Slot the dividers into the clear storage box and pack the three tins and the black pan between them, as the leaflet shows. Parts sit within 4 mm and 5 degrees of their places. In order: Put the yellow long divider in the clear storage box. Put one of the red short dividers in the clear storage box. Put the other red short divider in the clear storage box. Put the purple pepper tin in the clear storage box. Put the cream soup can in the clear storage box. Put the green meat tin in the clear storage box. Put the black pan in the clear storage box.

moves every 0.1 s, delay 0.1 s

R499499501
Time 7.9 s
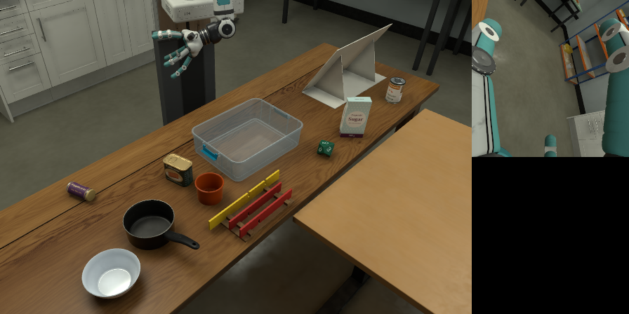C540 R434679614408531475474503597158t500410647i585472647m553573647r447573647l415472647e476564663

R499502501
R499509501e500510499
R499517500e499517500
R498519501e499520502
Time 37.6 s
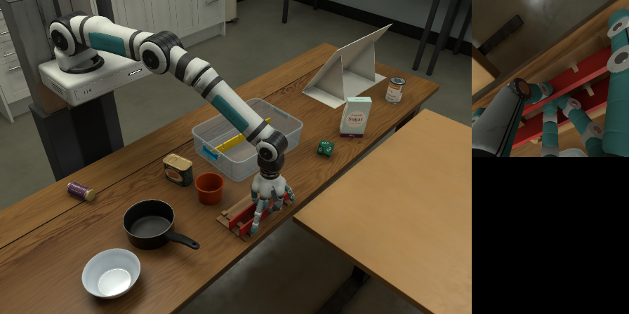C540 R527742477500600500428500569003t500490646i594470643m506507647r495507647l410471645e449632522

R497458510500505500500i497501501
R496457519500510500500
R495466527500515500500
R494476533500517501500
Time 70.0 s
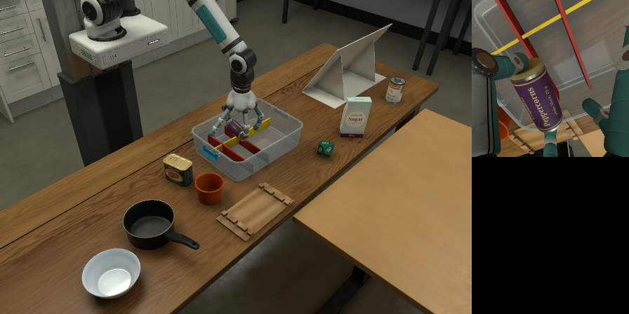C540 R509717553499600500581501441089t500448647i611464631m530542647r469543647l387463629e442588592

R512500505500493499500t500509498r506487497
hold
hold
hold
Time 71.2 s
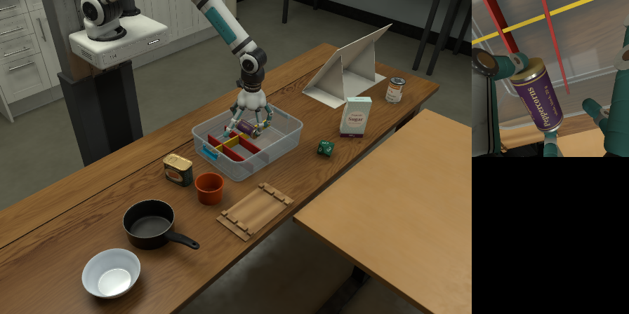C540 R516717555500600500587500452089t500448647i611464631m530542647r469543647l387463629e445591593

hold
hold
Rr506485497
R498500500
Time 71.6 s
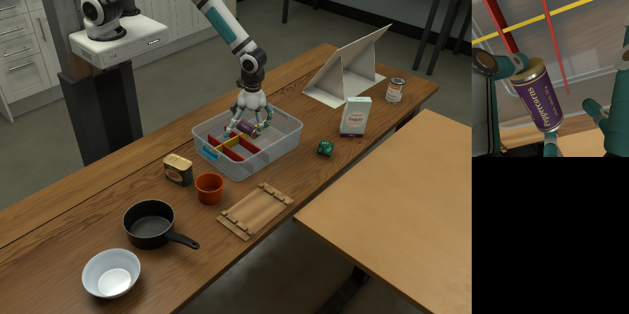C540 R516717555500600500587500452088t500448647i611464631m530542647r469543647l387463629e445591593

R498509500
R498521499501501501500
R499531499
R499534499
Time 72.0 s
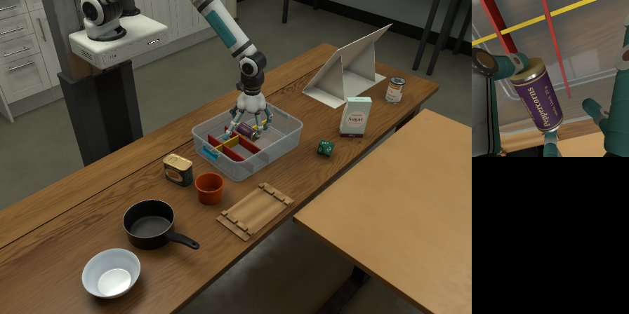C540 R515722555499600501587501451088t500448647i611464631m530542647r469543647l387463629e447594592

R498535500t500512498
R499533500r507484497
R499528500
R499520500
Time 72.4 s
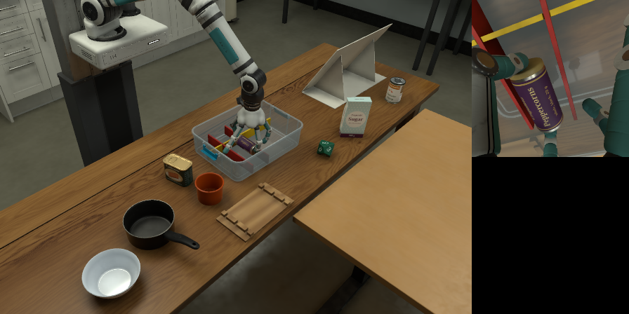C540 R515737555498600501587502451088t500448647i611464631m530542647r469543647l387463629e451604589

R498514500
R498511500
R499506500
hold
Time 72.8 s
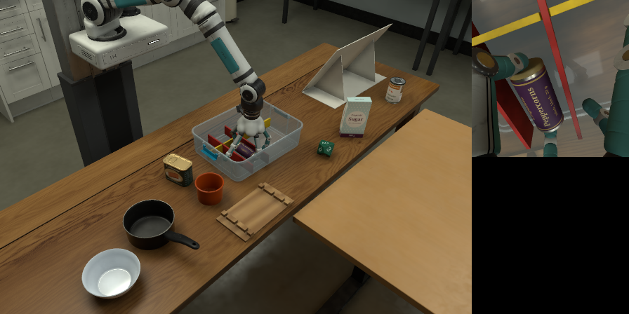C540 R515745555499600501587502451088t500448647i611464631m530542647r469543647l387463629e453609588

R499499500
Rr507483497
Rt500513498
hold
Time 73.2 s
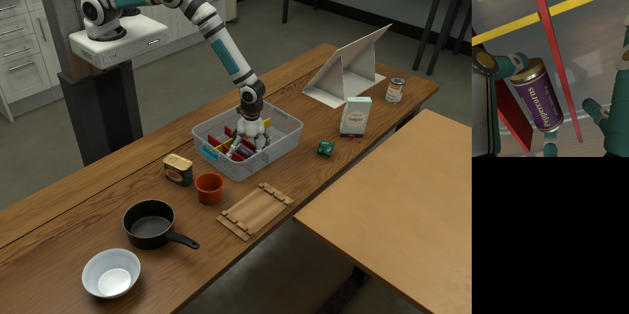C540 R515745555499600501587501451088t500448647i611464631m530542647r469543646l387463629e453610588

hold
hold
hold
hold
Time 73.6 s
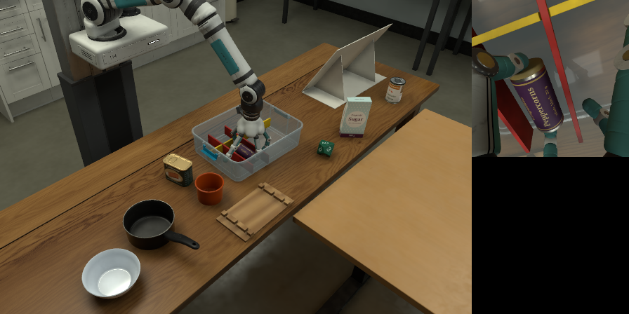C540 R515745555499600501587501451088t500448647i611464631m530542647r469543647l387463629e453610588

hold
Rr507482497
hold
Rt500513498
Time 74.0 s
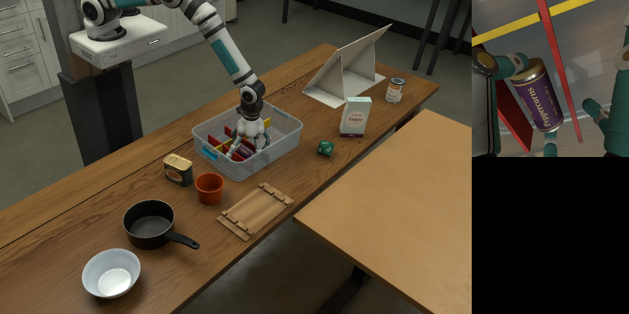C540 R515745555499600501587501451088t500448647i611464631m530542647r469543647l387463629e453610588

Rt500509499m502503500r505485497
Rt500505499m504506500r503489498
Rt500502500m505506500r501491499
Rt500501500r500492499
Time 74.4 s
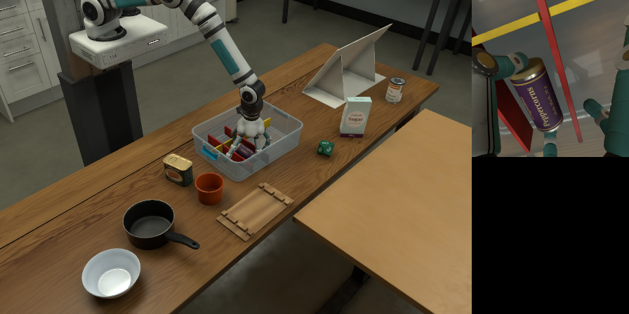C540 R515745555499600501587501451091t500447647i611464631m532544647r469542647l387463629e453610588

Rt500501500r500494499
Rt500500499r500496499
Rt500500499r500498500
Rt500499500r500501500
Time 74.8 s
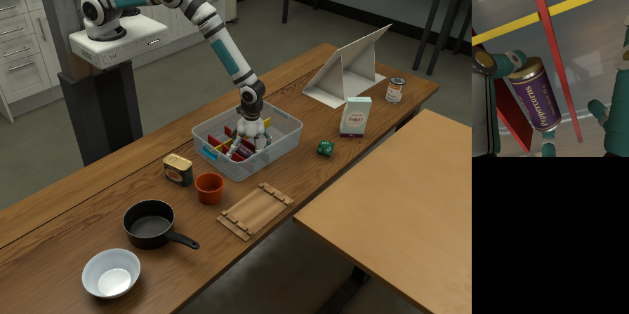C540 R515745555499600501587501451096t500444647i611464631m535548647r467541646l387463629e453610588

R499498500t500499500m500501500r500502500
Rt500499500r499503500
Rt500498500r499505500
Rt500498500r498506500
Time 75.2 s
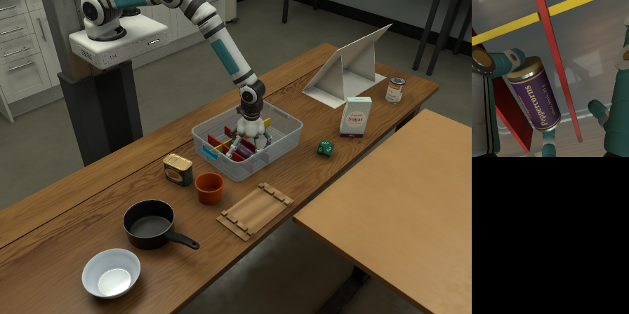C540 R515745555499600501587501451098t500442646i611464631m535549647r466542646l387463629e453610588

Rt500498500r499505500
hold
Rt500499500
hold
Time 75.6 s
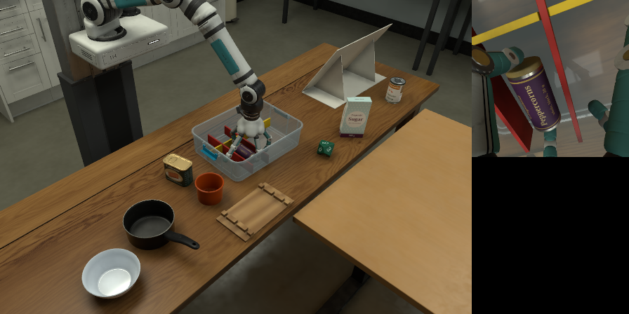C540 R515745555499600501587501451103t500440646i611464631m535549647r465548646l387463629e453610588

hold
hold
hold
hold
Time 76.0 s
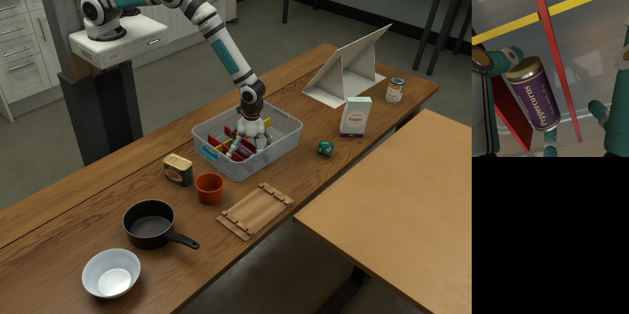C540 R515745555499600501587501451104t500440646i611464631m535549647r465548646l387463629e453610588

hold
R499486500t500504500i502499498m498497500r502497500
R499472500500501499500t500505500m497496500r503496500
R500457500499503498500t500505500r503496500
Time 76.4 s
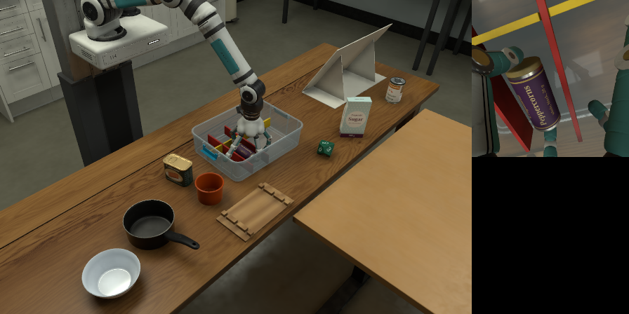C540 R515744555499600501587502451103t500441647i611464631m535548647r465548646l387463629e453608588

R501450501498506497500t500505500m497496500r503496500
R506448501497516492500t500505500m497496500r503496500
R510454502496526487500i501500499l501500501
R513463502496532484500t500512498i498501502m493491498r507491499l503501503
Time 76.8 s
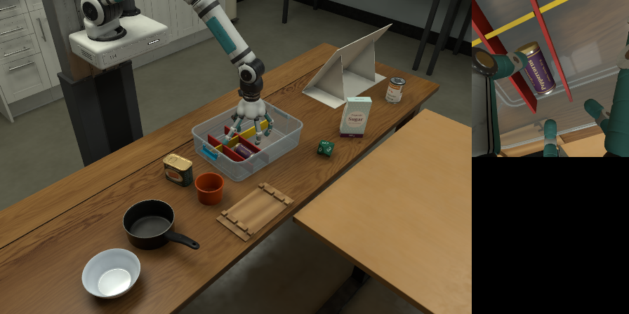C540 R517724555505600498580494441090t500447647i612463630m531544647r469543646l387463629e446593592

R514470502498534483500t500502500i501500499m499499500r501499500l501500500
R515471502501535483500t500498500
R516467501504536484500t500494501l498500498
R516462501507536485500l498500498
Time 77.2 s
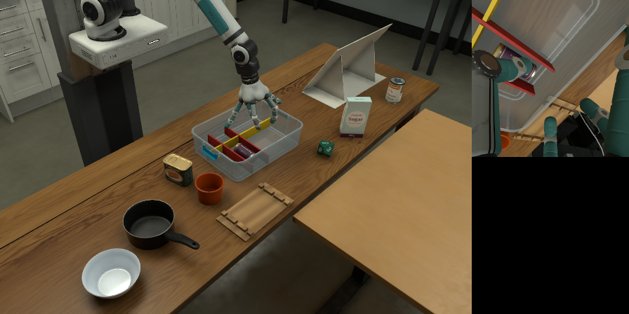C540 R524710556525596487539478411081t500452646i611464631m528540647r472539646l390464632e440582598

R517459502509535486500r499501500
R517457502511535487500
R517457502512535487500l498499498
R516457501513535487500l495498496
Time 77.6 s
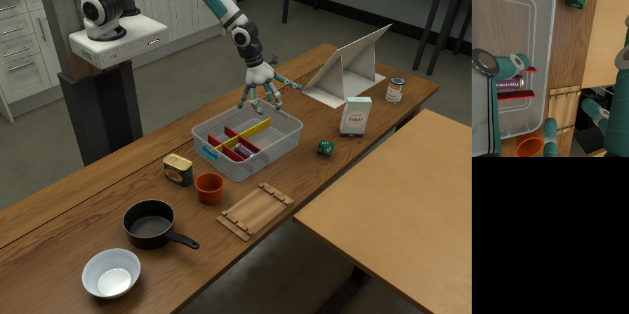C540 R532693556536591482485487402085t500449647i611464631m529541647r470541646l392465633e435575602

R516458501514534487500
R515461501513530488500
R513466501511526489500
R509474501509520491500
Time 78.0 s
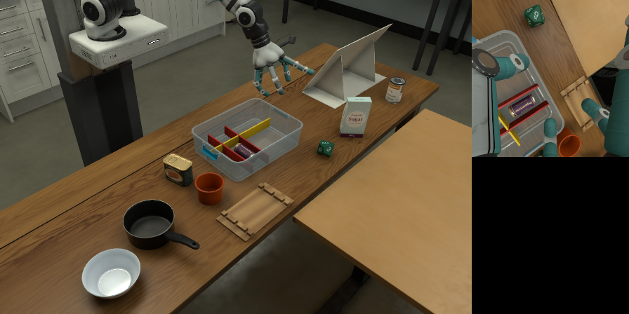C540 R540676557544588480440512421085t500449647i611464631m529541647r470541646l388464630e431570605

R506481501507514494500
R502489500504507497500
hold
hold
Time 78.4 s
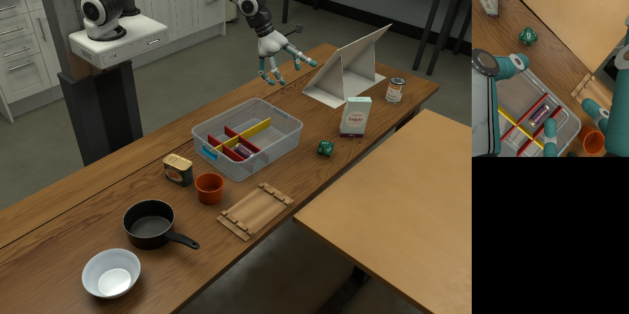C540 R543668557547586479426526438085t500449647i611464631m529541647r470541646l387463629e429569606

R499499500
hold
B501503500
R498499500 B501509500
B502516500
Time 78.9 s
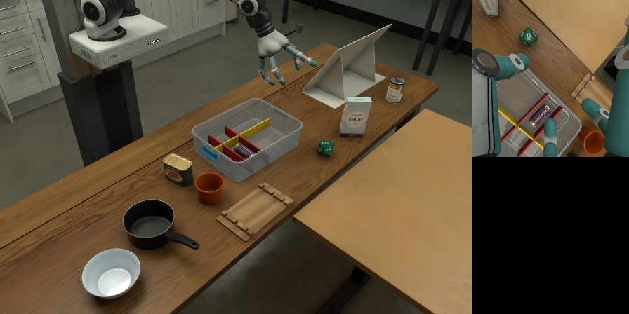C540 R544668557547586479426526438085t500449647i611464631m529541647r470541646l387463629e430569606

B504523500
B505529500
B506535500
B506541500
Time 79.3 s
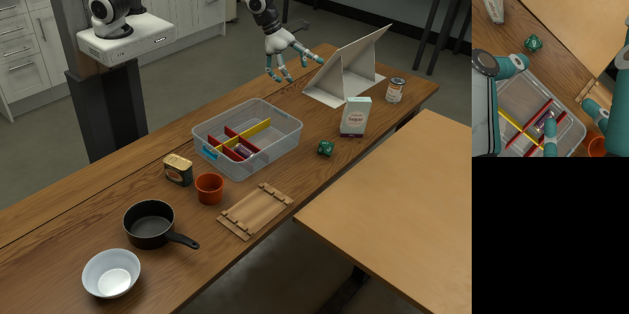C540 R551668563547586479426526438085t500449647i611464631m529541647r470541646l387463629e437569612

B507546500
B508551500
B509556500
B510560500
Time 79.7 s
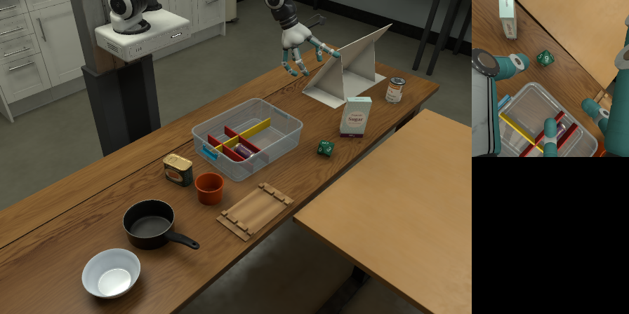C540 R566668574547586479426526438085t500449647i611464631m529541647r470541646l387463629e453569624

B511564500
B511567500
B511570500
B511571500
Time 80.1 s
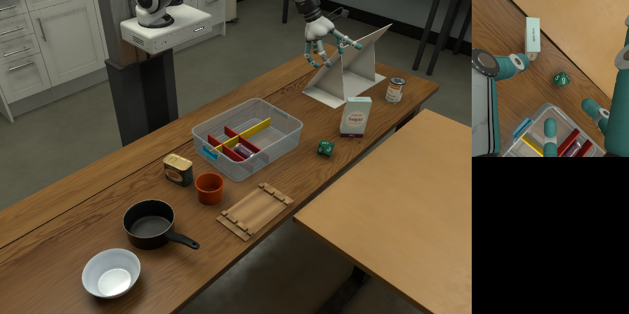C540 R588668590547586479426526438085t500449647i611464631m529541647r470541646l387463629e475569640

B512573500
B512573500
B512574500
B512573500
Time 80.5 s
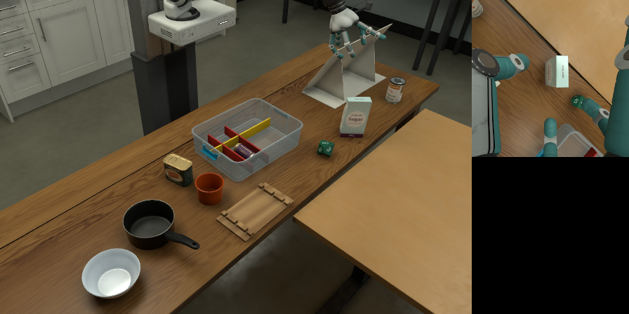C540 R613668609547586479426526438085t500449647i611464631m529541647r470541646l387463629e499569659

B511572500
B511570500
B511568500
B511565500
